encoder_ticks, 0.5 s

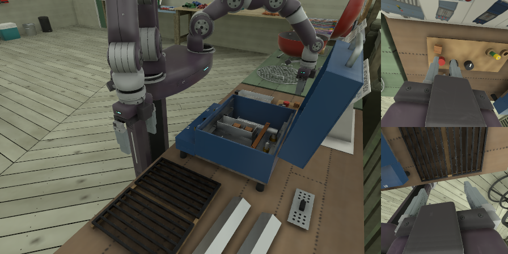R joints 57 2 30 126 1 21 -58, 198 -395 217, 0 1 -100, 0 -100 -1, 94. L joints 28 52 26 59 1 44 -35, 499 422 110, 0 -1 -100, -11 -99 1, 29. Torso joints 725. Base. Camera 582 -745 594, -44 70 -56, 85 53 0
2694,2076,2392,3487,2060,2291,1389,94,2369,2634,2345,2720,2055,2546,1654,29,725,0,0,2048

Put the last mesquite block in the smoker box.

2694,2076,2392,3488,2058,2291,1392,94,2390,2735,2318,2642,2054,2546,1633,29,725,0,0,2048
